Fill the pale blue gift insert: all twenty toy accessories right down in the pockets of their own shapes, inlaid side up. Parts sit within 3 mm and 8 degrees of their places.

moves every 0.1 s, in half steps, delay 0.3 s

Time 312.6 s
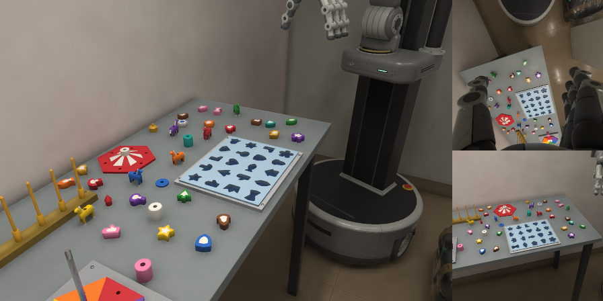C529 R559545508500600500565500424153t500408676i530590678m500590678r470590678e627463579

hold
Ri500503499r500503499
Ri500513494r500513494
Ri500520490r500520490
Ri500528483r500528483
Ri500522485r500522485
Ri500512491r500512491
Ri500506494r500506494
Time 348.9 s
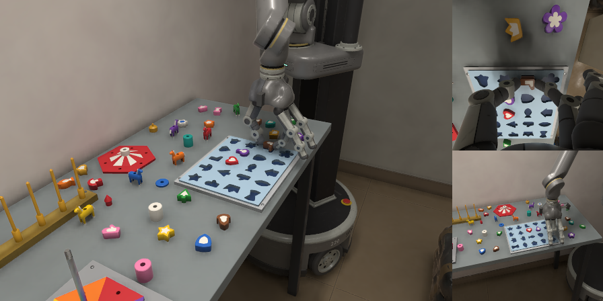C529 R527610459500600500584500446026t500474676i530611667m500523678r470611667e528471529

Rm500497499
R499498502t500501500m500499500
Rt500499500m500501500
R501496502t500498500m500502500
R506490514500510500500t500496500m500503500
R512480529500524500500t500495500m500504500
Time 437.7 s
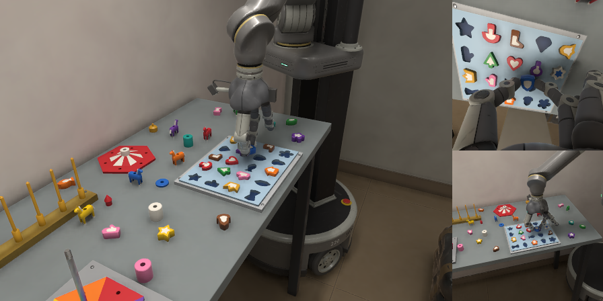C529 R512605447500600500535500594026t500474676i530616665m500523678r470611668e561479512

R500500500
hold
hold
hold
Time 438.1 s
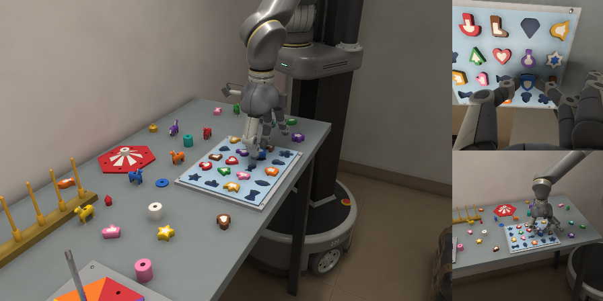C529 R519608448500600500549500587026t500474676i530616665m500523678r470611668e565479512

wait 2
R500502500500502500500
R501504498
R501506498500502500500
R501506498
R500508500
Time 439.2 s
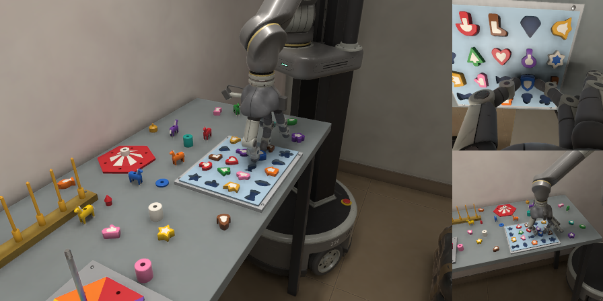C529 R519609447500600500550500587026t500474676i530616665m500523678r470611668e565480511

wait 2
Rt500502499m500498499r500503498
R499498502t500501500m500499500r500501500
Rt500498500m500501500
R499496502t500497500m500503500
R490488514500496500500t500495500m500504500r500498501
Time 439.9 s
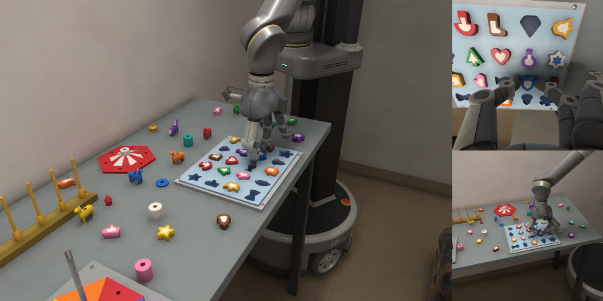C529 R519610447500600500550500587026t500474676i530616665m500524678r470611668e565480511

R478480531500494500500t500492500i500502498m500508500r500503498
R463468552500490500500t500488500i500506495m500511500r500509493
R454462568500486500500r500511491
R448472582500484500500i500505496r500509492
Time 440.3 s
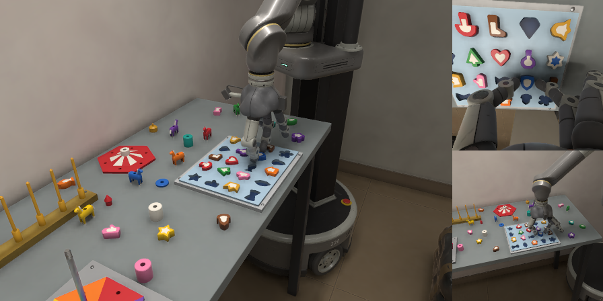C529 R519610448500600500549500587030t500472676i530616665m500526678r470611668e564479512

R444486596501482498500i500505496r500506495
R446496601502480499500i500505496r500504497
R451498604502480501500
R460500605500482500500r500501499
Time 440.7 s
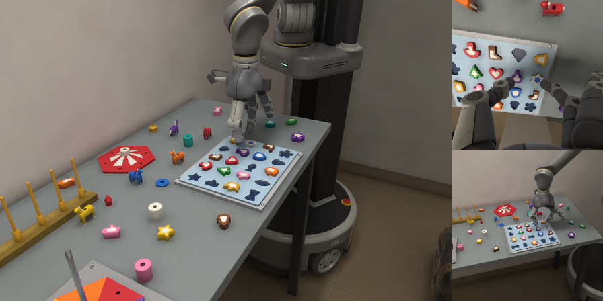C529 R509602463500600499540501592053t500461676i530620661m500537679r470620661e559471521

R463500606500482500500
R467500607502482501500
R473498609502480501500r500503498
R478498613502480501500
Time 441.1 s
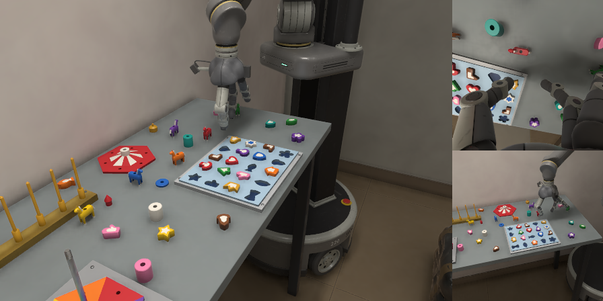C529 R498602485500600499525501597054t500460676i530624658m500537679r470624657e552464532

R483502612502482501500r500502498
R489514599502484501500
R494524582502488501500
R497524558502492501500
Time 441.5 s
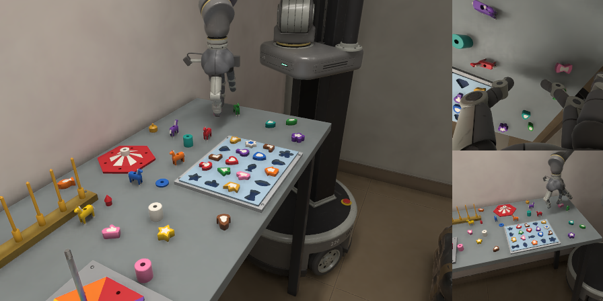C529 R493602506500600499512501599054t500460676i530624657m500537679r470623658e547458545

R498516535502494501500
R499508516
hold
hold
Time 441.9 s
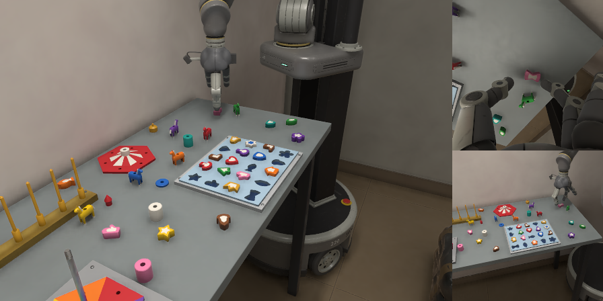C529 R490606528500600499500501600054t500460676i530625657m500537679r470625657e543456551

hold
R500500500
hold
hold
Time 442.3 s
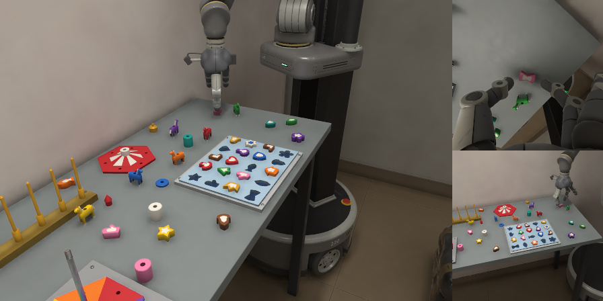C529 R490607530500600500499500600054t500460676i530625657m500537678r470625657e543456551

R500512500t500506500m500494500
R500524500500498500500
R500528500t500506500m500494500
R500524500t500506500m500494500
R500514500t500506500m500494500
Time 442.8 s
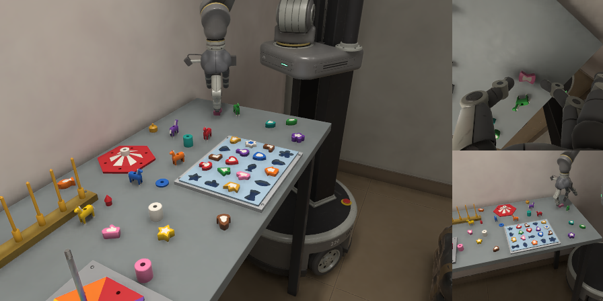C529 R490608530500600500499500600053t500460676i530625657m500536679r470625657e542457550

R500506500t500506500m500494500
Rt500506500m500494500
R501498498500498500500t500503499i500498501m500495499r500498502
R503492482500488500500i500495504m500494498r500494505
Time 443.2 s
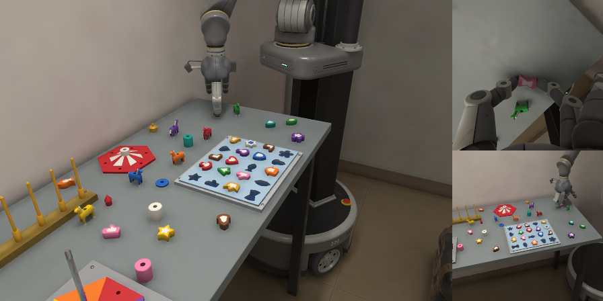C529 R490613530500600500498500600037t500468676i530625657m500528679r470625657e539459546

R507482462500474500500i500493506r500493506
R511470436500458500500t500503499i500494505m500495498r500494505
R514460412500444500500i500493506r500494505
R520460393501432498500
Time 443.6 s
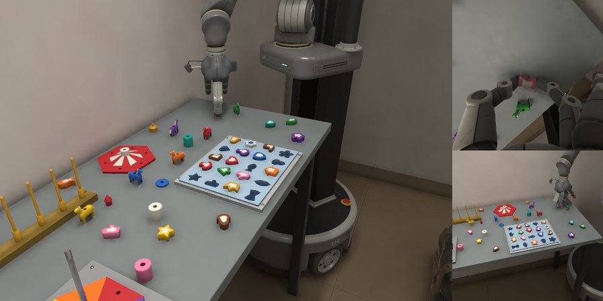C529 R490612528500600500494500600035t500469677i530622659m500527679r470623659e539459546

R522464381501424498500i500495503
R521480377500420500500i500499500r500499500
R523494377498420499500i500499500
R523500377498422499500i500498501r500499500
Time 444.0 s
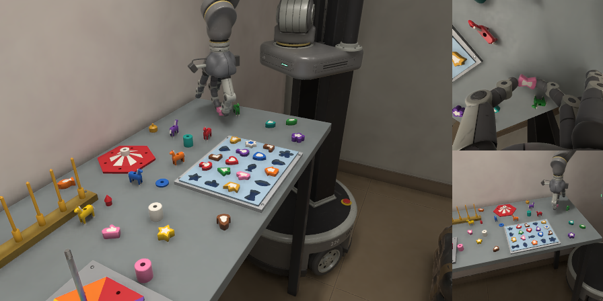C529 R494603507500600500448500586035t500469676i530614666m500527678r470615665e544458546

R521500377498420499500r500497502
R521500377498420499500
R521500377498422499500
R521500377498422499500
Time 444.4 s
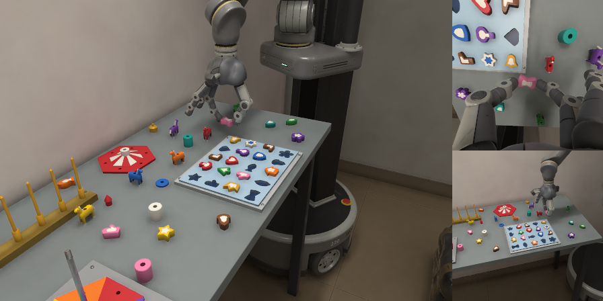C529 R499602480500600501408499540035t500469676i530612667m500527678r470613666e543462536

R521502377498420499500
R521502377498420499500
R521500377498420499500
R522502379498420499500
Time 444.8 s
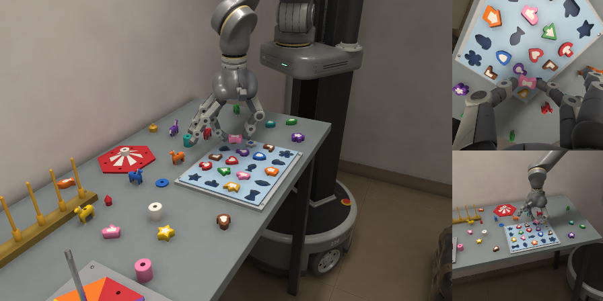C529 R504602452500600501402500479035t500469676i530610668m500527678r470611668e540471524

R522508381498422499500
R518520395498432499500
R514530414498444499500
R510528440498462501500
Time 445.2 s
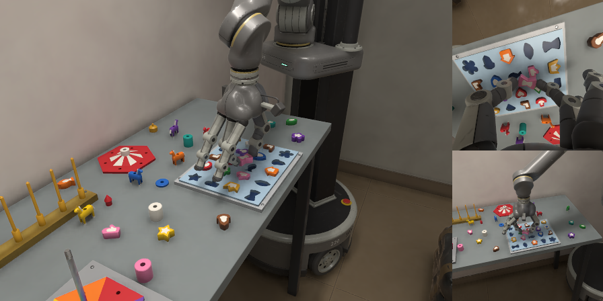C529 R509602425500600501432501426035t500469676i530610668m500527678r470611668e535485511

R505518462498476501500
R501508482
R499502496498498499500
hold
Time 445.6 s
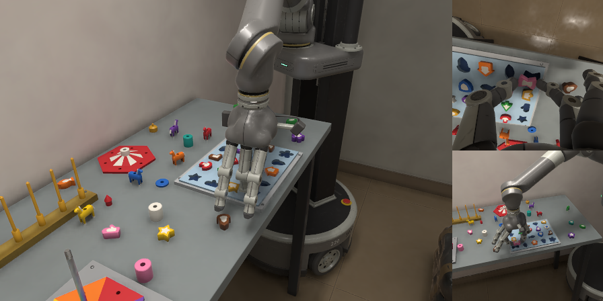C529 R512608408500600501464501407035t500469676i530610668m500527678r470611668e533503499

hold
hold
hold
hold
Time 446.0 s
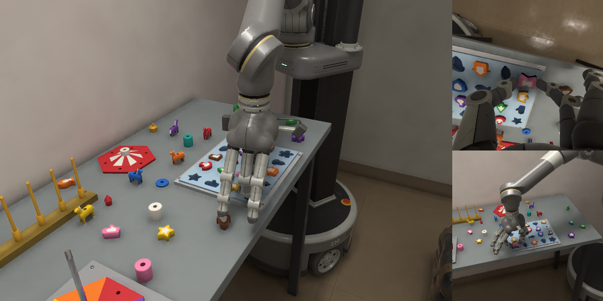C529 R512608407500600500467500406035t500469676i530610668m500527678r470611668e533506498

R500502500500498500500
R499504498500496500500
R499506498
R501506498
R500508500
R500508500
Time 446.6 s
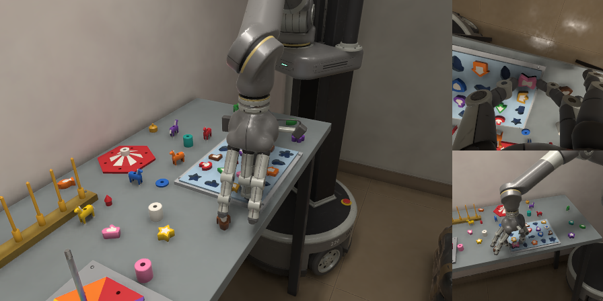C529 R512608407500600500468500405035t500469676i530610668m500527678r470611668e533506497

hold
hold
hold
hold
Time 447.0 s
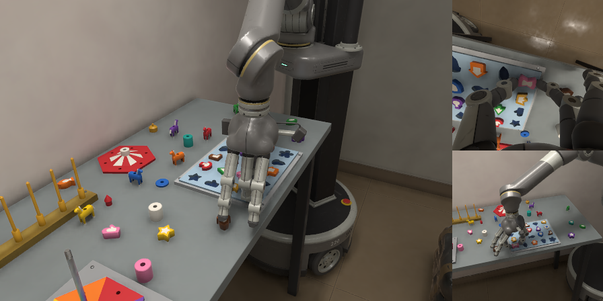C529 R512610406500600500468500405035t500469676i530610668m500527678r470611668e533508497

hold
Rt500502499m500498499
R500498500t500501500m500499500
Rt500498500m500501500
R498496501499498502500t500497500m500503500
R490488505497492503500t500495500m500504500
R479480508493484504500t500495500i500504497m500505500r500504497
R463468512489472507500t500497500i500509494r500509494
R448462511486462510500i500510493r500511492
